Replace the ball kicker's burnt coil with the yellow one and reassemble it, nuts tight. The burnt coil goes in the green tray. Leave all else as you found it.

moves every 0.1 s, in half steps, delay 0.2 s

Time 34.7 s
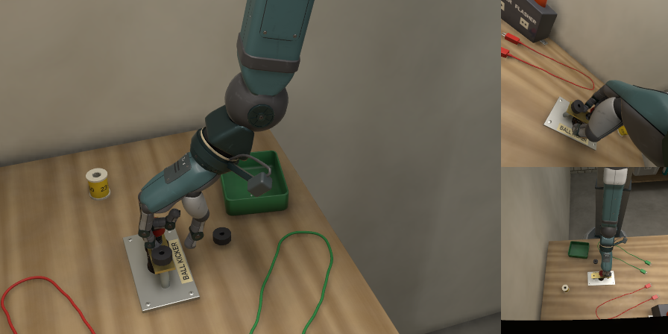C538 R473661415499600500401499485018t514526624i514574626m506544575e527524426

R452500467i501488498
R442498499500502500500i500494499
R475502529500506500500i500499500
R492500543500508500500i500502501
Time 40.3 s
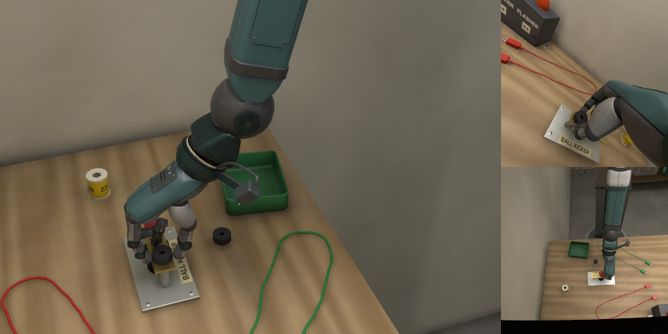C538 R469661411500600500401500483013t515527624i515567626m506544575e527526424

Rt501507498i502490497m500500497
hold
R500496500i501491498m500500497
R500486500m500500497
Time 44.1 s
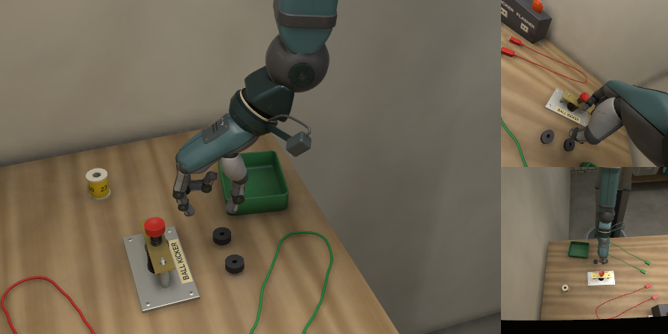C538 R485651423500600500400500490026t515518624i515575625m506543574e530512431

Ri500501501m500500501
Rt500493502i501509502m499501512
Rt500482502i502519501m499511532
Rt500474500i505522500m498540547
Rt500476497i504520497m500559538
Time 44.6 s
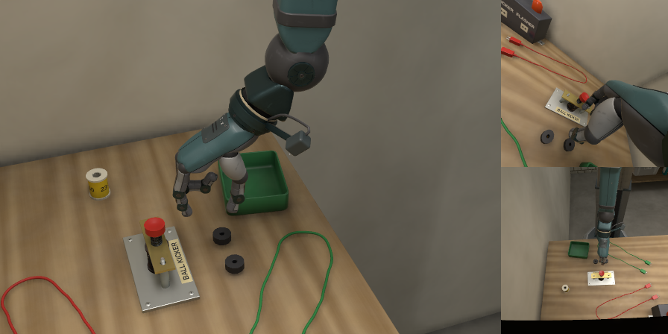C538 R485651423500600500400500490032t515515625i516581627m506543581e530511431

Ri503513497m501546519
Ri505507498m502529503
Rm501512499
Rm501507500
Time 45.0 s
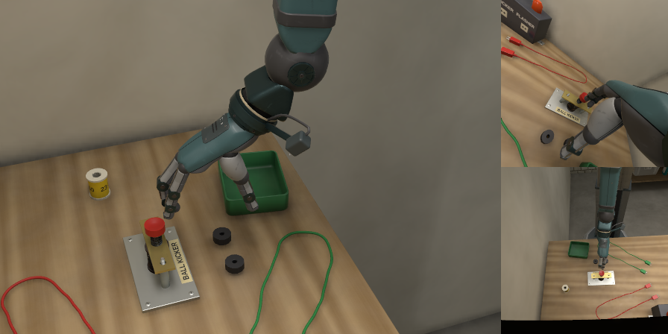C538 R485651423500600500400500490096t515489623i520604625m505597626e530512431

hold
Rm500501500
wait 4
R496500499t500503501i500499501m500499500
R478498497t500517501i500484501m500488500
R456498494i500485501
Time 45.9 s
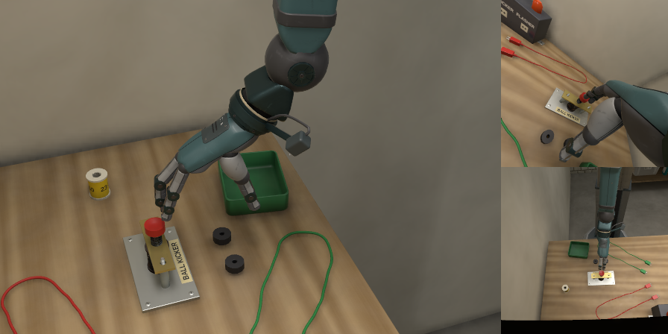C538 R485651423500600500400500490096t515488623i524605624m506606625e530512431

R435496492t500513500m500488500
R425500489t500511500i500491499m500488500
R434518491t500514500i500488500m500488500
R450542492t500507500i500488500m500488500
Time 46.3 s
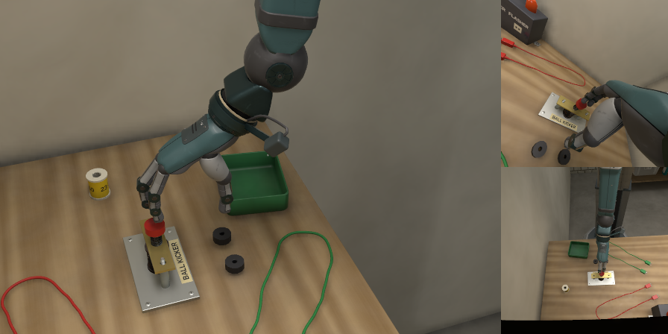C538 R477650422500600500400500490074t515504624i524590625m506595625e530513431

R473562496t500504500i500495500m500489500
R491568499t500503500i500496500m500495500
R500560500t500503500m500496500
R502544501t500503500
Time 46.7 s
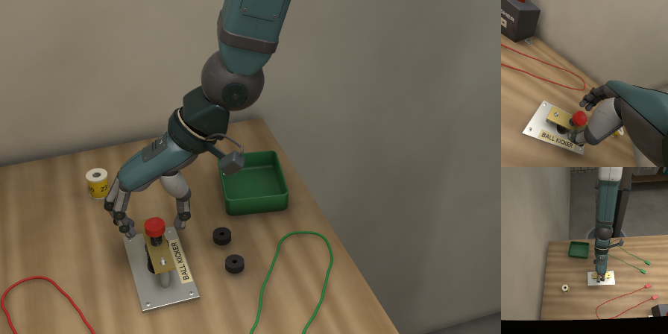C538 R466658420501600500400501490051t515514624i524579625m506580625e527524430

R502524501i500498500m500497500
Rt500499500i500499500m501500500
R500500500t500501500m501500500
Rm500501500
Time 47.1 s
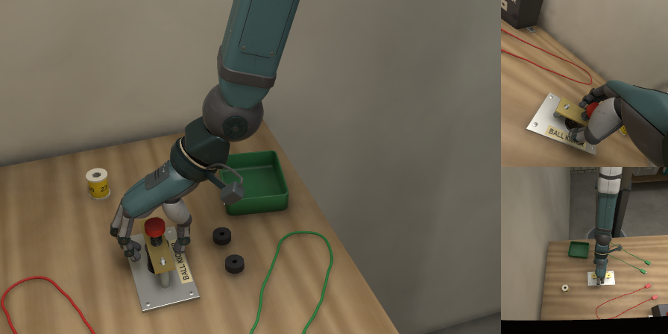C538 R466668420500600500400500490045t515517624i524576625m506576625e526533430

Rt500505500i500495500m500495500
Rt500505500
Rt500505500i500495500m500495500
Rt500504500i500495500m500495500
Rt500504500i500495500m500495500
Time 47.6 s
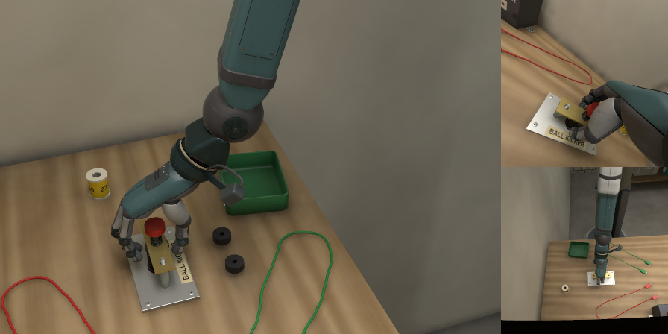C538 R466668420500600500400500490038t515520624i524572625m507573625e526533430

Rt500504500i500495500m500495500
Rt500504500i500495500m500495500
Rt500505500i500495500m500495500
Rt500500499i500495500m500495500
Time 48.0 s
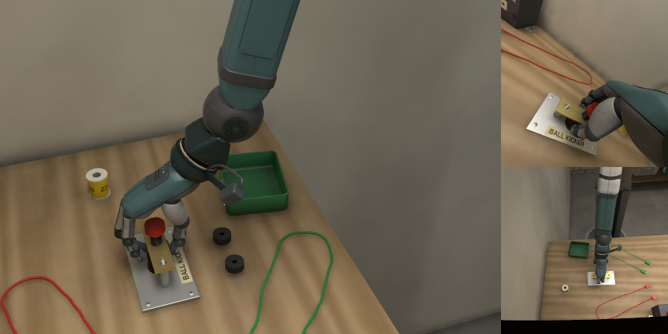C538 R466668420500600500400500490026t515525625i524566625m507567625e526533430

Rt500502500i500499500m500499500
Rt500507498i499498499m499498498
Rt501512498i499497499m499496498
Rt501514497i499495499m499495498
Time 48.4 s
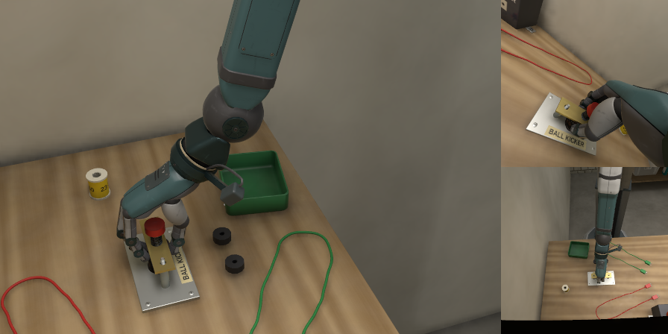C538 R466668420500600500400500490024t515525625i524563626m507564626e526533430

Ri499495498m500494498
Ri499494498m500493498
hold
hold
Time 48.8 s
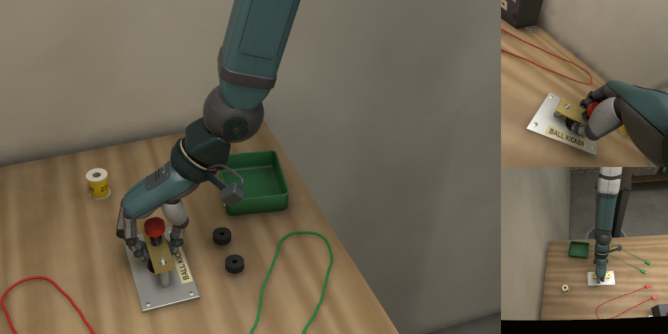C538 R466668420500600500400500490021t515527624i524563625m506564625e526533430

R500486500
R500470500
R499450502
R504438505
R519438525500504500500
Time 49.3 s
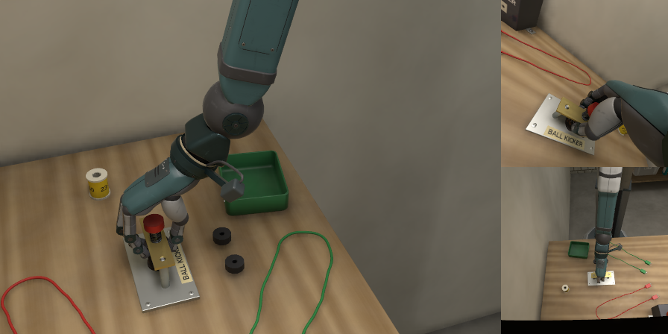C538 R466664420500600500400500490021t515527624i524563625m506564626e526528430

R536448549500510500500
R552470570500514500500
R558488581500516500500
R562498586500518500500
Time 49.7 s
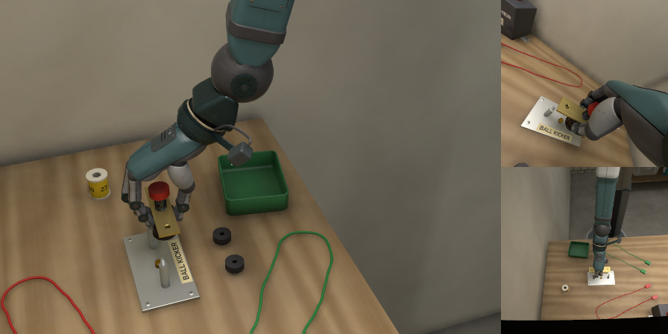C538 R470653425500600500400500494021t515527624i524563625m506564626e528518433

R562500586501518498500
R564502588501520498500
R562504586500520500500
R556510580500520500500
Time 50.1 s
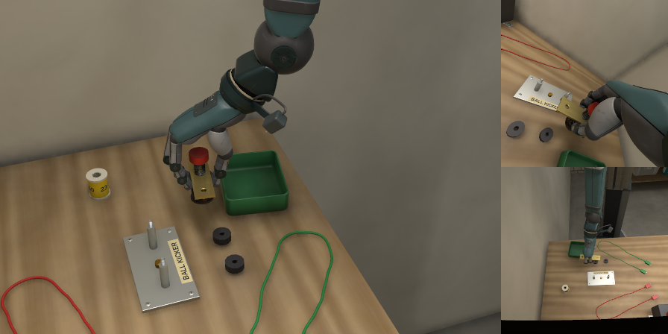C538 R484652444500600500400500508021t515527624i524563625m506564626e530513446

R550514571501518498500
R540516559501514498500t499512497m500493497
R531514546500512500500
R518508527
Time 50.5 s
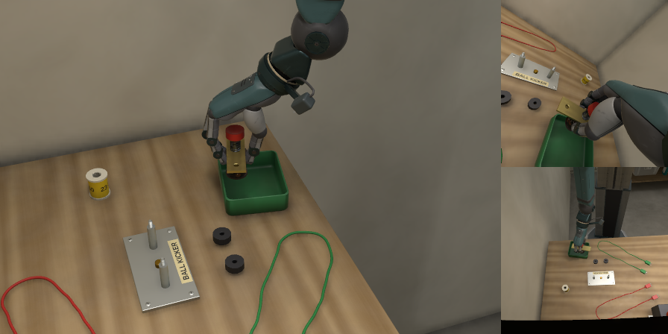C538 R496655459500600500402500521021t515527624i524563625m506564626e531514456

hold
hold
hold
R503514502500500500500
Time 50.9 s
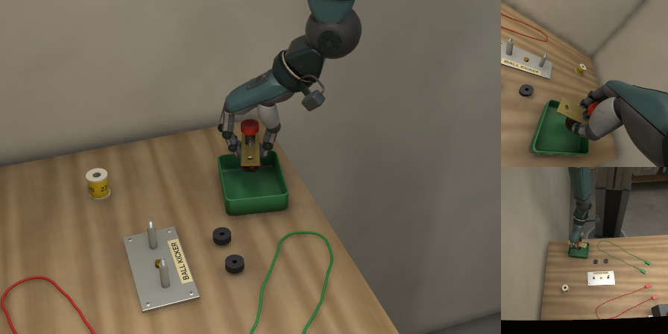C538 R499656464500600500403500525021t514527624i524563625m506564626e531516459

R505532503
R503544502
R502544501
R503538499500500500500
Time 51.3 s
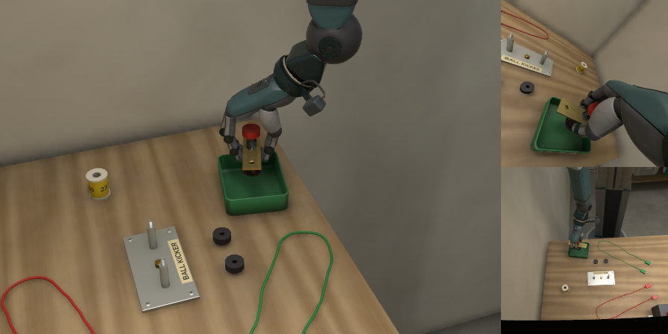C538 R499661464500600500403500526021t514527624i524563625m506564626e530521460

R503526499
R500514500
hold
Rt501512497
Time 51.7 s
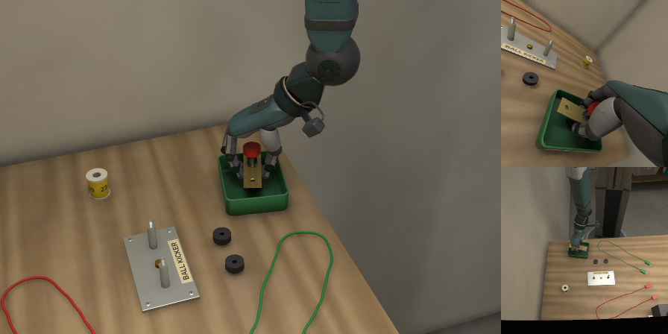C538 R500668464500600500403500526021t514527624i524563625m506564626e529527460

hold
Rt501509498i500496499m500495498
Rt500503500i500499500m500498500
Rt500499500i500501500m500501500
Rt500497500i500503500m500503500
Rt500495500i500505500m500505500
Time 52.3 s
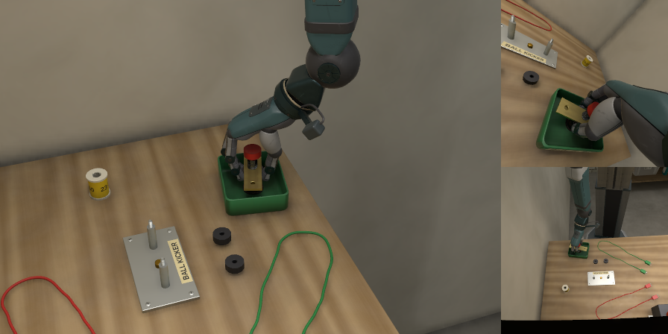C538 R499668464500600500403500526023t515526625i524563625m506565626e529527460

Rt500489500i500514500m500513500
Rt500492500i500512500m500510500
Rt501495500
hold
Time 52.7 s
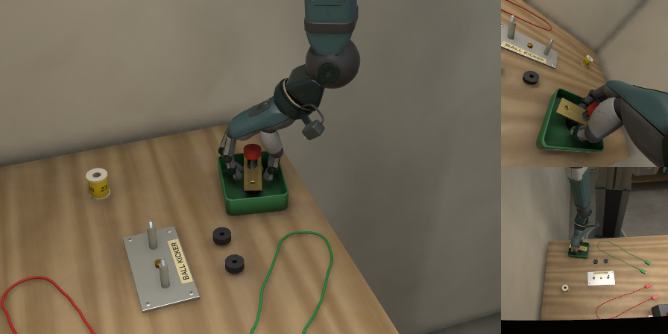C538 R499668464500600500403500526039t514519625i524572625m507573626e529527460

Rt501500500
R500496500
R500476500t500501500
R500450500
R497424501
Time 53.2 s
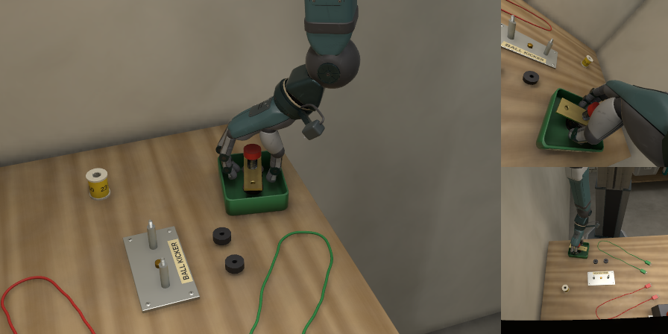C538 R499668464500600500403500526046t515516625i524577625m507577626e529527460

R490414500
R457434499500498500500
R421464499500496500500
R396490499501494498500
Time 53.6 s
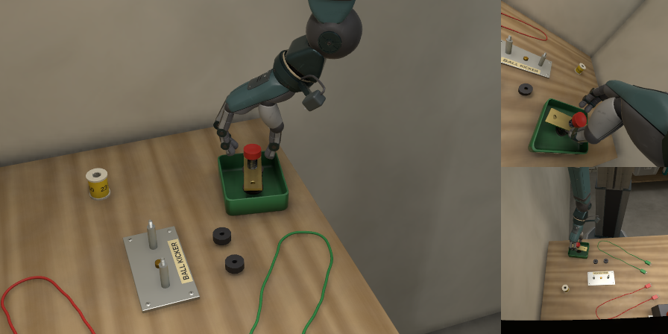C538 R498652464500600500403500525045t515517625i524577625m507577626e532511459

R391500500501494498500
R391504500500496500500
R391506500499496502500
R389508499
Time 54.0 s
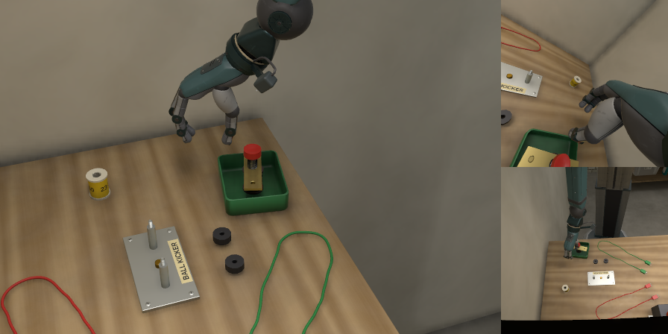C538 R476650464500600500402500521045t515517625i524577625m507577626e531514456

R391510500500496500500
R396516499
R403520499501496503500
R419522498
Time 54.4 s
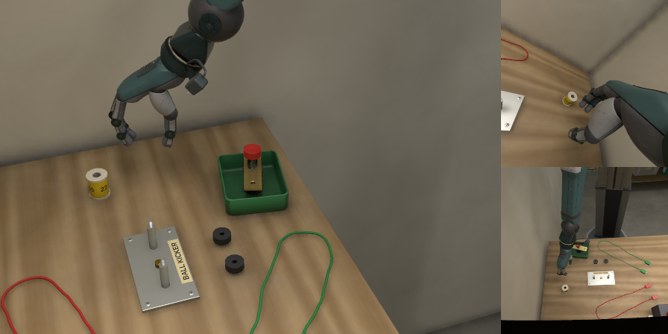C538 R454652465501600500402501519045t515517625i524577625m507577626e528526454

R437520500
R466512501
hold
hold
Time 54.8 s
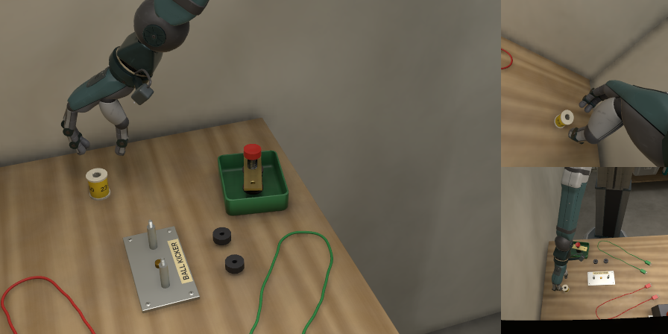C538 R438656465500600500402500517045t515517625i524577625m507577626e527540453

hold
R499516494500498500500
R497532491
R498544489500498500500
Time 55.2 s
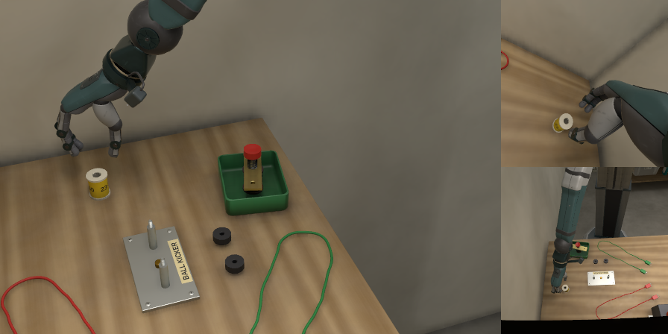C538 R438656465500600500402500517045t515517625i524577625m507577626e527540453

R497548491500498500500
R499544494
R499534497
R500518500
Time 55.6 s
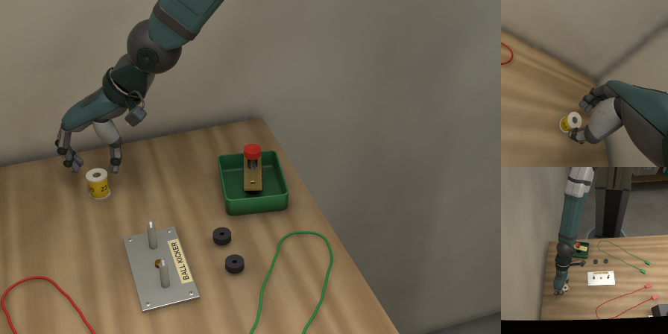C538 R437666462500600500401500516045t515517625i524577625m507577626e527552452

hold
R500500500
hold
Rt500506500i500495500m500495500
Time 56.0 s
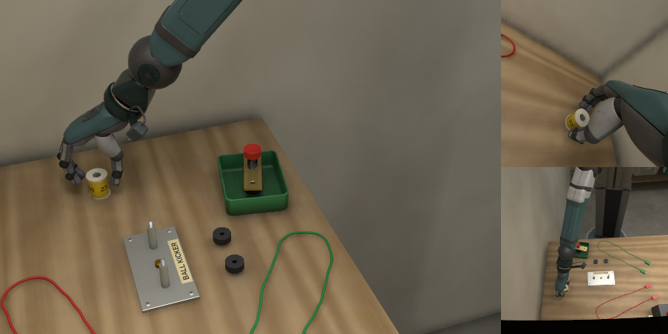C538 R437669462500600500401500516045t515517625i524577625m507577626e528554452

hold
Ri500495500m500495500
Rt500505500i500495500m500494500
Rt500505500i500495500m500494500
Rt500505500i500495500m500494500
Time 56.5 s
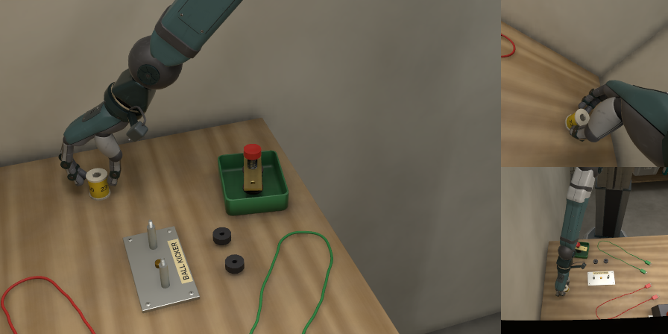C538 R437669462500600500401500516035t515522625i524572625m507572626e528554452

Rt500505500i500495500m500494500
Rt500499500i500495500m500494500
Ri500495500m500499499
Ri500495500m500500499
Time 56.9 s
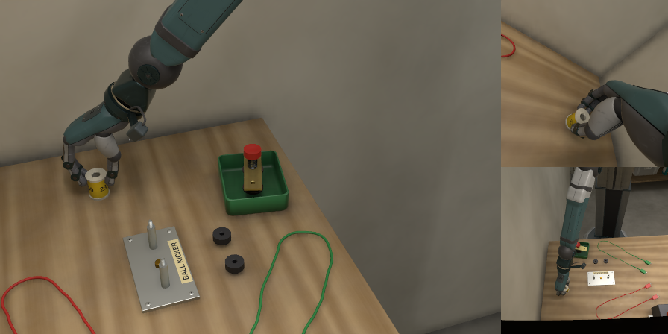C538 R437669462500600500401500516025t516526625i524567625m507566626e528554452

Ri500495500
Rt500506499i499499500m500497500
Rt500510498i499499499m500495499
Rt500509498m500496499
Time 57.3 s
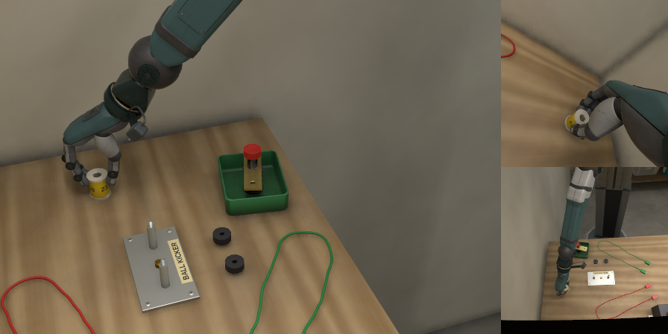C538 R437669462500600500401500516025t515524625i524562626m507565625e528554452

R500498500i500498499
R500480500t500508499i499496499m499496499
R500456500t500508498m499495498
R502430497t500509498
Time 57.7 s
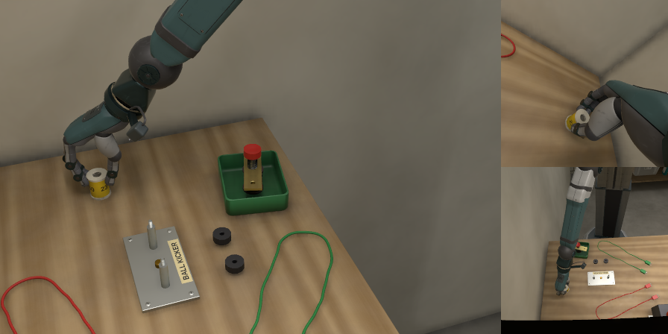C538 R437669462500600500401500516022t515526624i524563625m507564626e527553452

R508418488500498500500
R526430462500494500500t501510498m500494498
R545458434500490500500t501511498i500495499
R560482417501486498500i500495498
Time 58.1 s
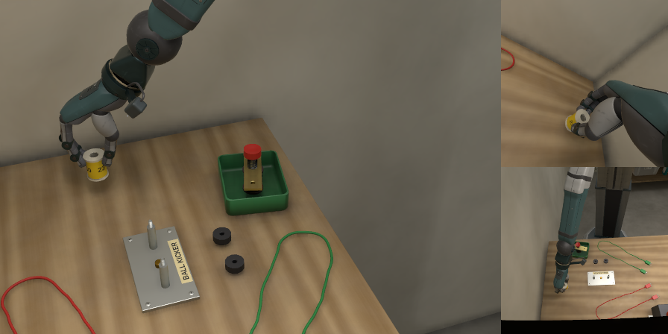C538 R437657461500600500401500515022t515526625i523563625m506564625e526540451

R562494409499486497500t500511497
R564498408498486499500
R564500408500484500500
R564500408500482500500
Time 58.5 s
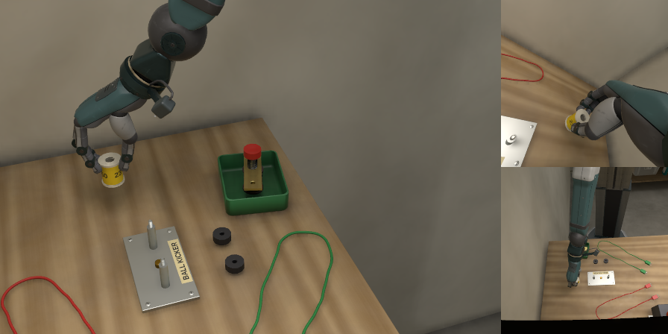C538 R448651446500600500400500507021t516527625i524562625m506564626e527525444

R560504410499484497500
R548522426499486497500
R534544448500490500500
R518552474
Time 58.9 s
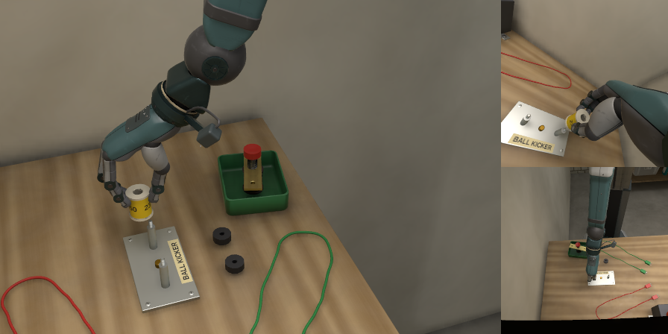C538 R461651427500600500400500495021t515527624i524562625m506564626e528519434

R505546489
R502528497
R501510498500500500500
Rm500493497
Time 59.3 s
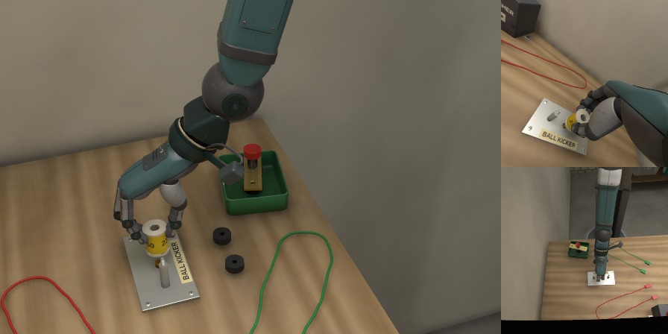C538 R466661420500600500400500490021t515527624i524562625m506564626e527526430

hold
R500500500
R499508502
R499516502
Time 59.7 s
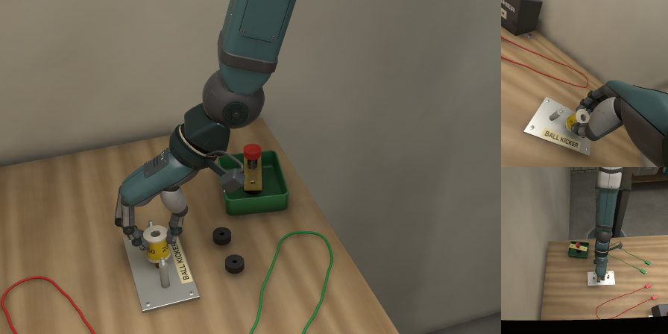C538 R466662420500600500400500490021t515527624i524562625m506564625e526528430

R499520502
R499518502
R500516500
R500512500
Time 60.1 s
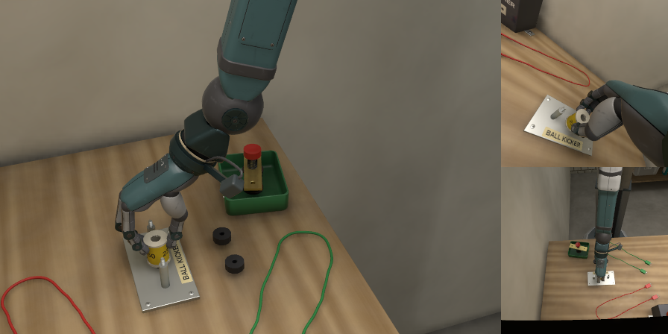C538 R466665420500600500400500490021t515527624i524562625m506564625e526530430

R500506500
hold
hold
Rt500506499i499498500m500497499
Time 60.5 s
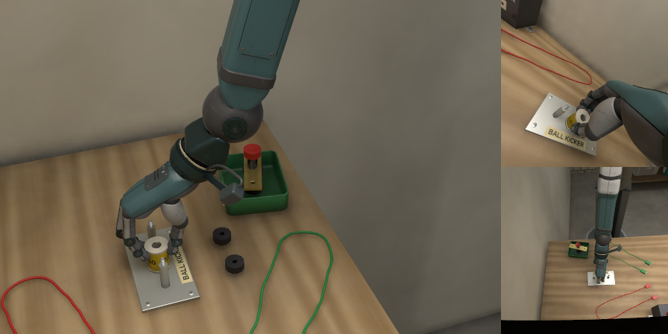C538 R466668420500600500400500490021t516526624i524562625m506563625e526533430

Rt499500500i500499500m500500501
Rt500498500i500502500m500502500
Rt500496500i500504500m500504500
Rt500491499i500512500m500512499
Ri500512500
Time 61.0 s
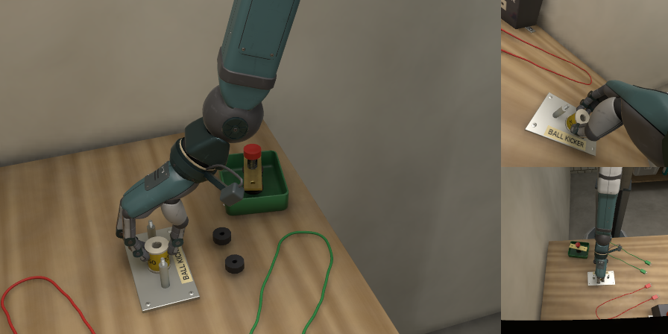C538 R466668420500600500400500490025t516524625i524563625m506565626e526533430

Rt500496500m500507500
Ri500503500
R500488500
R500462500
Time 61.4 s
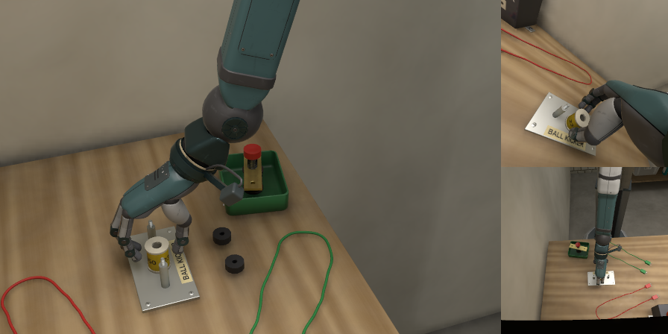C538 R466668420500600500400500490043t516517624i524575625m506575625e526533430

R510444514
R525438537503504499500
R541448560503506499500
R553462578504508501500
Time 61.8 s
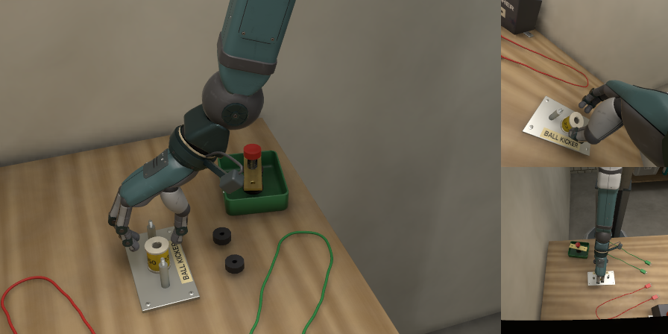C538 R467660422500600501400500491043t516518624i524575625m506575625e527523432

R562476586507508500500
R564482590507510500500
R563486592506512499500
R562492594506514499500
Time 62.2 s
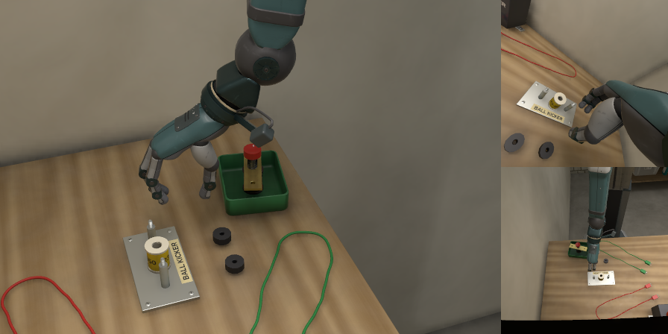C538 R477653436499600504400499496043t516518624i524575625m506575625e529515439

R562498594506514499500
R560502590506514499500
R554502581506512499500
R546502568506510499500
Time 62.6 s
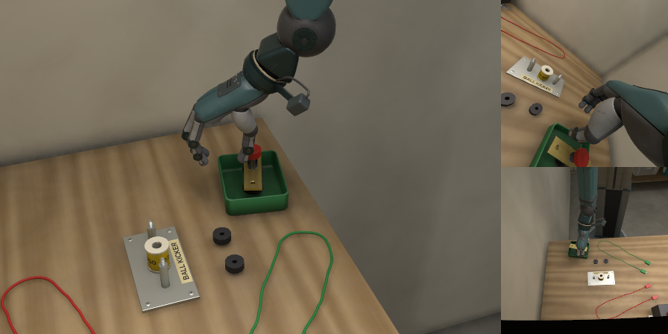C538 R492651457500600508400499507043t516518624i524575625m506575625e532511454

R532502549504508498500
hold
hold
R501500503
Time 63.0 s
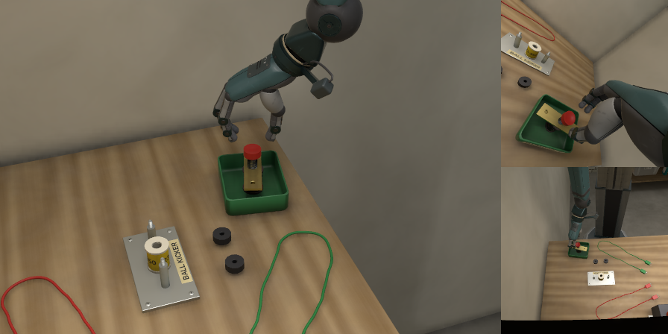C538 R500651468501599511401500513043t516518624i524575625m506575625e533510460

hold
R499510502502498501500
R499530502504494501500
R497546501506492499500
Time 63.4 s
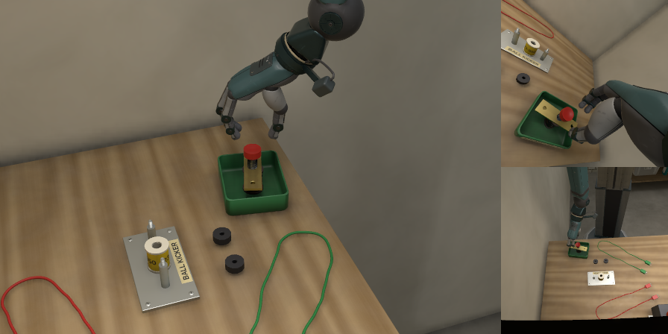C538 R500651469502599511401500514043t516518624i524575625m506575625e533510461

R500554500
R500550500
R500540500
R500526500
